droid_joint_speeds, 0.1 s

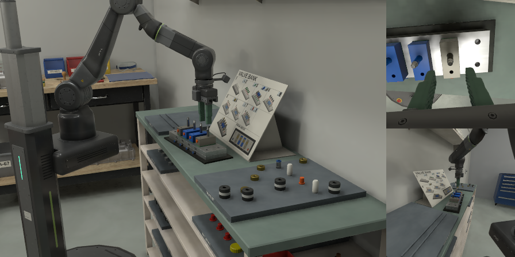R joints 64 42 75 0 63 141, 245 -522 135, 0 0 -100, -42 -91 0, 39. Torso joints 492. Base. Camera -1003 -1437 548, 76 59 -28, 61 -79 -3

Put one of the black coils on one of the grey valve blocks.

[0.01, -0.01, 0.00, 0.00, 0.01, -0.01, 0.64, 0.000, 0.000, 0.000, 0.00]
